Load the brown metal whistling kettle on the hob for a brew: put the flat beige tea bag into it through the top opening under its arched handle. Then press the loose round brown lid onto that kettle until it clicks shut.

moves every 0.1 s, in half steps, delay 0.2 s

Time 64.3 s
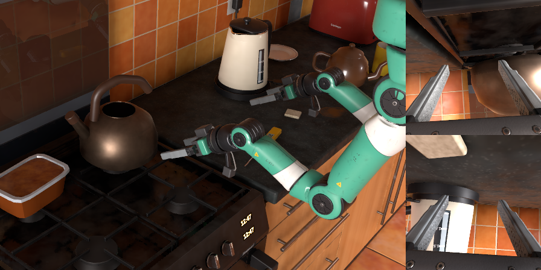C531 R554715676433554551439500421080e642696608 L493716596433554551439500421080e581696529

hold
R500494500 L500494500
R500482500e500482500 L500482500e500482500
R500464500e500464500 L500464500e500464500
R500448500e500450500 L500448500e500450500
R500440500e498450501 L500440500e498448501
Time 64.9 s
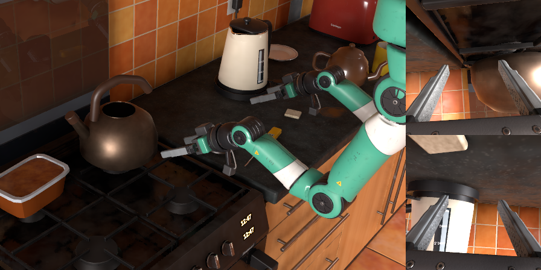C531 R554713676433554551439500421080e642695608 L493714596433554551439500421080e581695529

R500444500e498450501 L500444500e498448501
R500448500e500450500 L500448500e500450500
R500452500e500450500 L500454500e500450500
R500458500e502452499 L500460500e502452499
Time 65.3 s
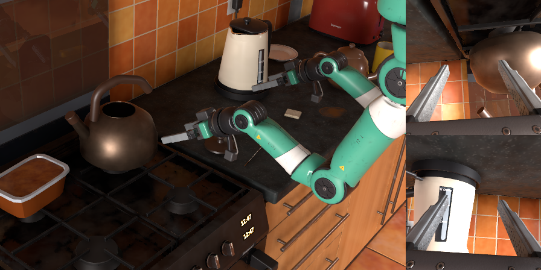C531 R554703676433554551439500421080e642686608 L493703596433554551439500421080e581685529

R500474500e502464499 L500474500e502464499
hold
hold
hold
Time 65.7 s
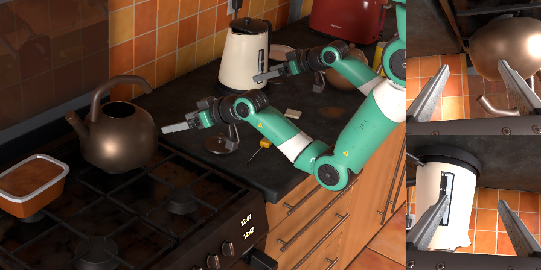C531 R554696676433554551439500421080e642677608 L493697596433554551439500421080e581677529

hold
R502502499500500500495
R520518492499496498500
R544536484498490496487
R573556476495484496500
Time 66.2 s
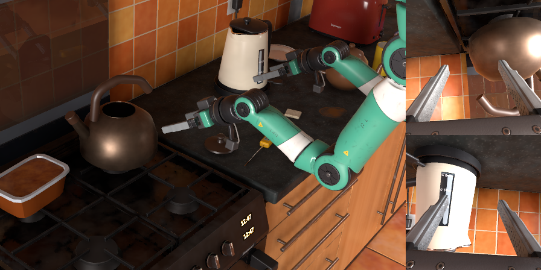C531 R554696676433554551439500421080e642676608 L493697596433554551439500421080e581676529

R589566472495478496491
R602568467499476498500
R602558467502476504496
R591544471504480507500
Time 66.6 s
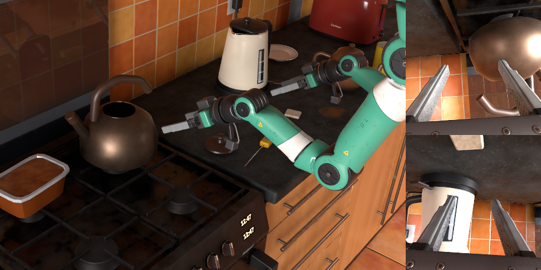C531 R568707671430557542448500414058e652679603 L493697596433554551439500421080e581676529

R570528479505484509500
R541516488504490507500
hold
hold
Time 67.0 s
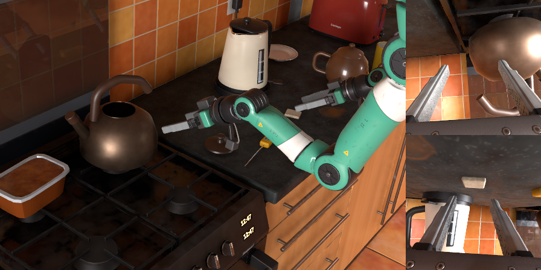C531 R584715666422553534459500409054e662681593 L493697596433554551439500421080e581676529

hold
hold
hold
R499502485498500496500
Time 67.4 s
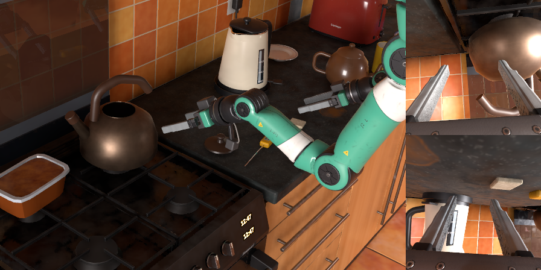C531 R585715666422552534460500408054e662681591 L493696596433554551439500421080e581676529

R501504468498502492500
R504504446496504488500
R505504435495504487497
R505500439494504489500
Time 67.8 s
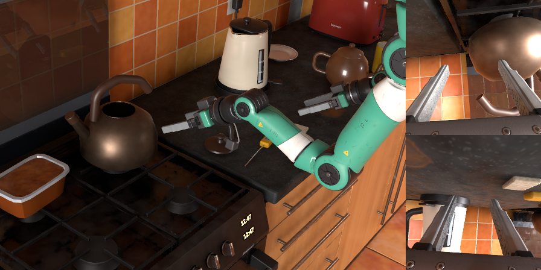C531 R585716660424556534459500409054e664680588 L493697596433554551439500421080e581676529

R505498453496502493497
R504498473
hold
hold
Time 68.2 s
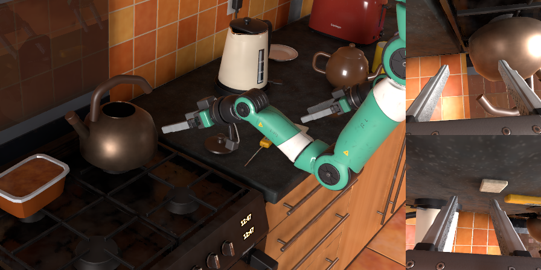C531 R586716651428561534457501410051e669680584 L493697596433554551439500421080e581676529

hold
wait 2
R501500484499500498500
R502500470496500497500
R504500460
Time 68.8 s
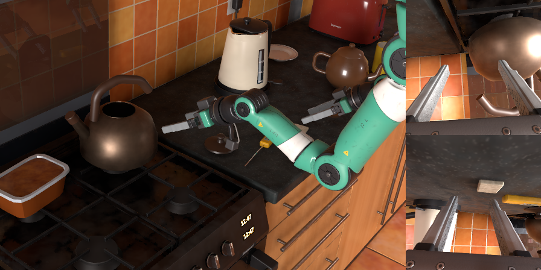C531 R586716651428561534458500409051e670679583 L493696596433554551439500421080e581676529

R504500464498500496500
R503500476
hold
hold
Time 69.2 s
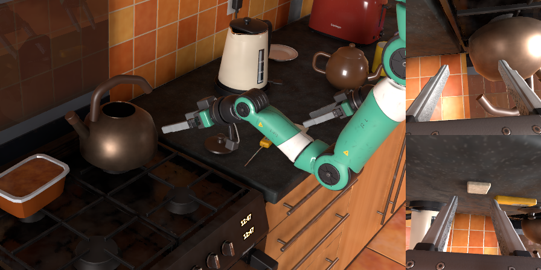C531 R586716645429562533457500409051e673679581 L493697596433554551439500421080e581676529

hold
R487510505
R476520510499498498497
R469526514
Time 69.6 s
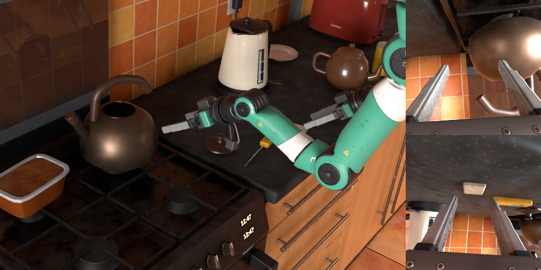C531 R586716643430563533458500409051e674679581 L493697596433554551439500421080e581676529

R473526514
R480524508499500498497
R488520506
R495514503
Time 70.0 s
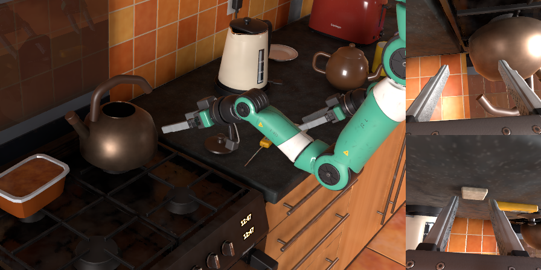C531 R581720646430564532458500409045e670680585 L493696596433554551439500421080e581676529

hold
hold
R500500500500500500497
hold
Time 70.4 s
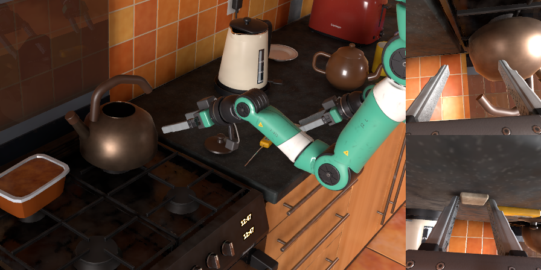C531 R580723646430564532458500409045e669680586 L493696596433554551439500421080e581676529

R500500500500500500497
hold
R500500500500500500497
hold
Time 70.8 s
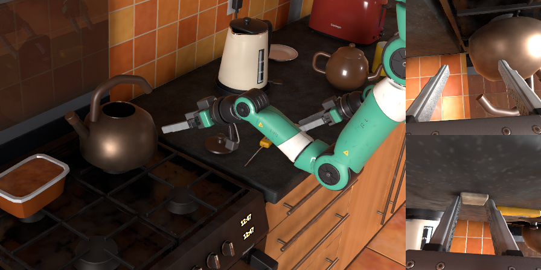C531 R580723646430564532458500409039e669680586 L493696596433554551439500421080e581676529

hold
R500500500500500500497
hold
hold
R500480500502500504500
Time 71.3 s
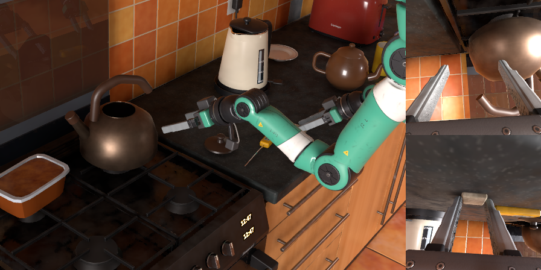C531 R580723646430564532458500409036e669680586 L493696596433554551439500421080e581676529

R500458500504500507500
R500434500506500511497
R500424500505500513496
R500428500505500513509
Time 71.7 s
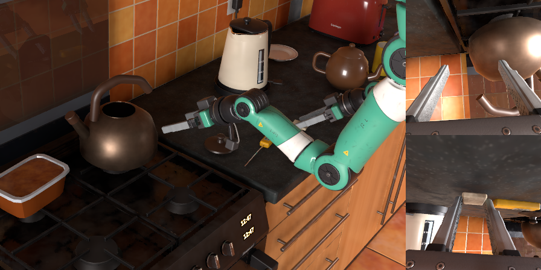C531 R580716646428561533458500409034e670680585 L493696596433554551439500421080e581676529

R500444500504500512497
R500468500
hold
R500498500501500502496
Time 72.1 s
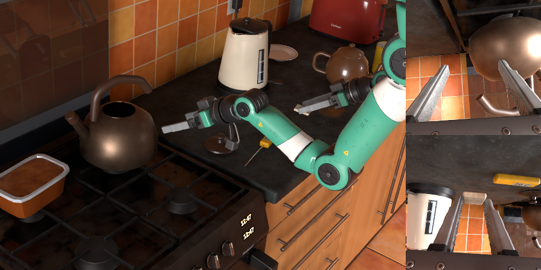C531 R580705646424555535458500409032e671679583 L493696596433554551439500421080e581676529

R500500500500500500509
R500500500500500500509
R500500500
hold
hold
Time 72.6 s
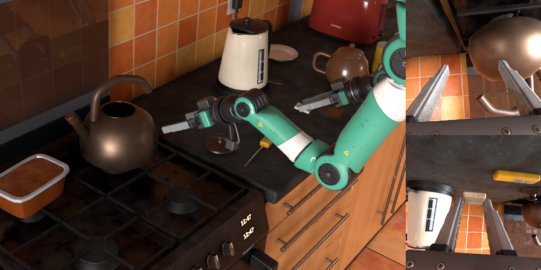C531 R580705646424554535458500409032e671679583 L493696596433554551439500421080e581676529

hold
B500502500
B500509500
B500520500
B499531500
B499540500
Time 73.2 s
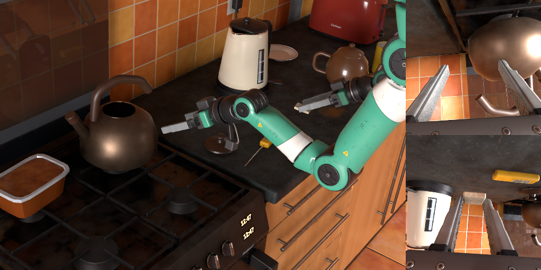C531 R580705645424554535458500409032e670679582 L492697595433554551439500421080e580676527

B499548500
B499555500
B499561500
B499565500
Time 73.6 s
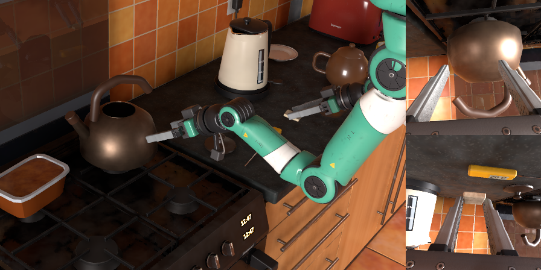C531 R568705629424554535458500409032e657679564 L481696580433554551439500421080e567676509

B499567499
B499567499
B499566500
B499564500
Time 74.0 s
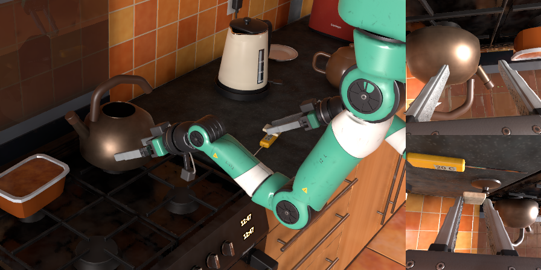C531 R553705609424555535458500409032e644679547 L466696560433554551439500421080e554676492

B499559500
B500553500
B500546500
B499538500
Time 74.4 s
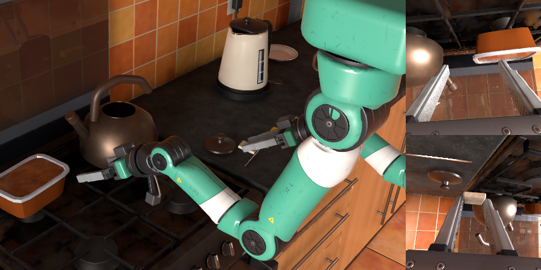C531 R536705587424554535458499409032e627679524 L449696537433554551439500421080e537676470

B499528500
B500518500
hold
hold
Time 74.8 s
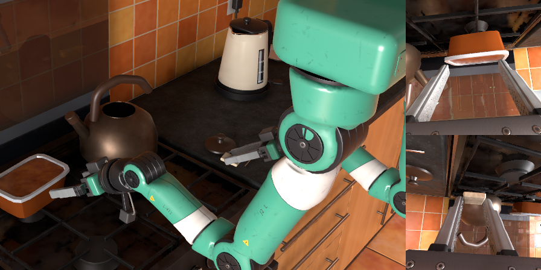C531 R526705573424554535458500409032e617679510 L439696523433554551439500421080e527676456

hold
hold
hold
R476498506500502500500
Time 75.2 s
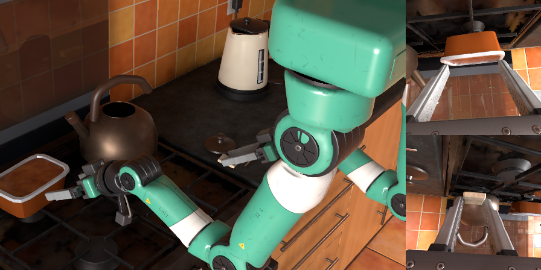C531 R525705572424554535458500409032e616679509 L438697523433554551439500421080e526676455

R449496515499506498500
R418490524501510497500
R400488529500512500500
R389484530501514502500
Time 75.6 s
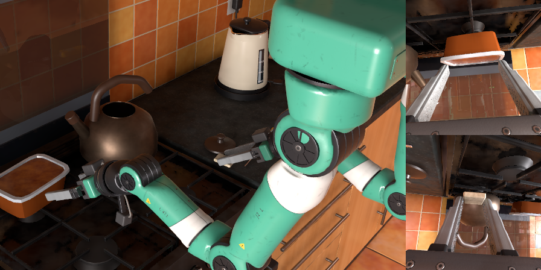C531 R521705573424555536457500410032e614680512 L438697522433554551439500421080e526676455

R389478530501514502500
R390468527502516504500
R393458524503516505500
R397446519506518508500
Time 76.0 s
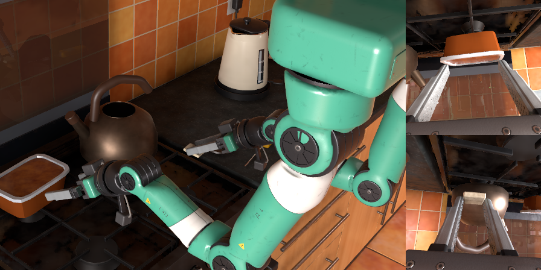C531 R502702579428554543449500414032e598680523 L438696522433554551439500421080e526676455

R404436518507518510500
R406430519507516510500
R410434522506514508500
R418452529501512502500
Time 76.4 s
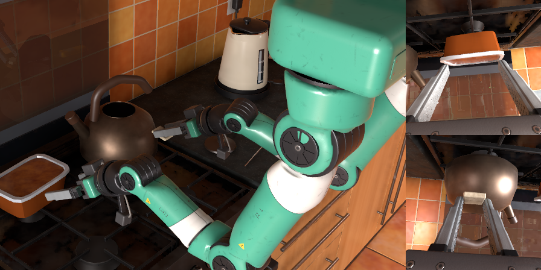C531 R482693583431550552440500420032e580675529 L438696522433554551439500421080e526676455

R429474537495508496500
R437494544489504488500
R446508544485500483500
R458514537484498481500
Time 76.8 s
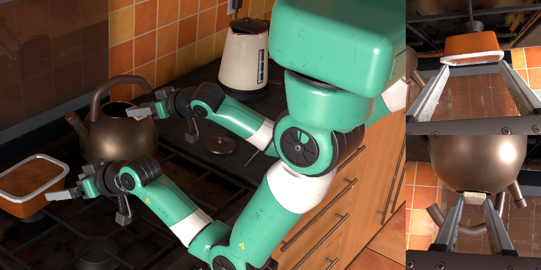C531 R465683590435549558433500426032e560662535 L438696522433554551439500421080e526676455

R470520529485498483500
R480524522488500486500
R484526517491500491511
R491518509495500494500
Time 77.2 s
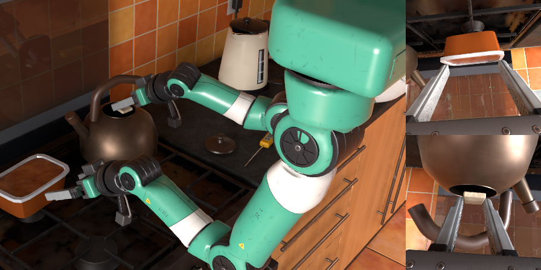C531 R458685596440559553434500425032e551652540 L438696522433554551439500421080e526676455

hold
R500502500
hold
hold
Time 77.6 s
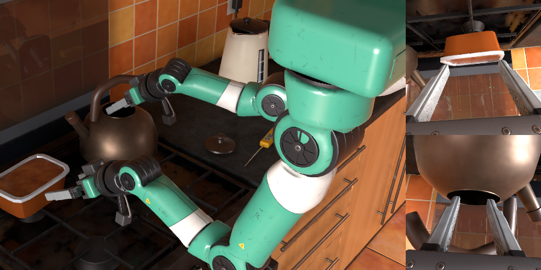C531 R456689598443564551433500425043e547645543 L438696522433554551439500421080e526676455

hold
hold
hold
hold
